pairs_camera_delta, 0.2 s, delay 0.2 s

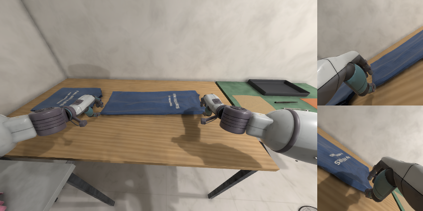R 272 20 630, 9 35 93, 1 -93 36, 30, tips 21 32 153, 30 84 154, 5 83 154. L -354 24 623, 4 35 94, -5 94 -35, 30, tips 21 -32 153, 30 -83 154, 6 -83 154. Base. Head 3 40. Camera 472, 0 -77 -64

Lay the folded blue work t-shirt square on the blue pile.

R: position x=+3 y=-18 z=-43 rotation rx=-3.7 ry=-1.8 rz=-0.9 thumb thumb_x=+0 thumb_y=+0 thumb_z=+0 index index_x=+0 index_y=+0 index_z=+0 middle middle_x=+0 middle_y=+0 middle_z=+0 | L: position x=+2 y=-18 z=-44 rotation rx=-3.7 ry=-1.4 rz=-0.7 grip=+1 thumb thumb_x=+0 thumb_y=+0 thumb_z=+1 index index_x=+0 index_y=+0 index_z=+0 middle middle_x=+0 middle_y=+0 middle_z=+0 | base forward=+0 left=+0 turn_left=+0.0 | head pan=-0.1 tilt=-0.1
